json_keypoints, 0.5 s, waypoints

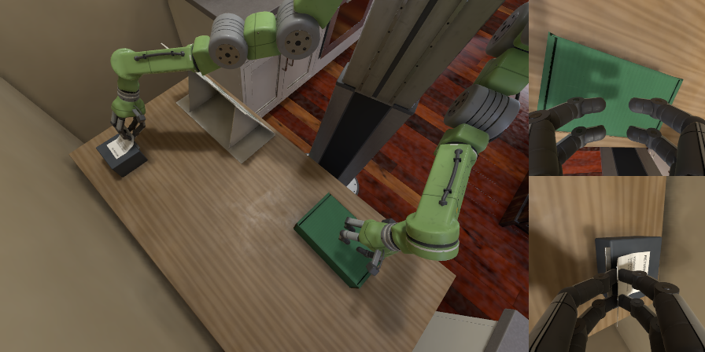R 437 -698 910, 46 -15 -88, 84 -26 48, 0, tips 18 -3 145, 18 8 146, -18 6 146, -18 -4 145. L 405 121 943, 0 -23 -97, -3 -97 23, 24, tips 19 20 131, 18 -20 130, -18 -20 131, -18 20 131. Base. Camera 631 -58 1625, -37 -18 -91, -49 87 2
{"right": {"points": [381.6, -680.5, 1015.3, 428.3, -695.6, 905.3, 445.0, -700.8, 915.0], "thumb": [18.3, -3.1, 145.5], "index": [18.4, 7.5, 145.9], "middle": [-18.4, 6.5, 146.1], "ring": [-18.4, -4.2, 145.4]}, "left": {"points": [405.5, 149.0, 1059.4, 404.3, 100.2, 947.6, 405.6, 142.7, 937.6], "thumb": [18.9, 19.8, 130.5], "index": [18.4, -19.9, 130.2], "middle": [-18.4, -20.0, 130.8], "ring": [-18.4, 19.8, 130.7]}, "base": [0.0, 0.0, 0.000]}

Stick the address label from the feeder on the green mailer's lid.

{"right": {"points": [384.3, -680.7, 1067.5, 434.1, -696.9, 959.0, 450.5, -702.0, 969.2], "thumb": [18.3, 11.3, 137.0], "index": [18.4, -15.0, 132.8], "middle": [-18.4, -16.5, 133.0], "ring": [-18.4, 15.8, 134.5]}, "left": {"points": [406.4, 148.2, 1059.6, 405.1, 99.3, 947.8, 406.5, 142.1, 937.8], "index": [18.4, -20.1, 130.0], "middle": [-18.4, -19.4, 130.9], "ring": [-18.4, 19.5, 130.8]}, "base": [0.1, -0.1, 0.000]}
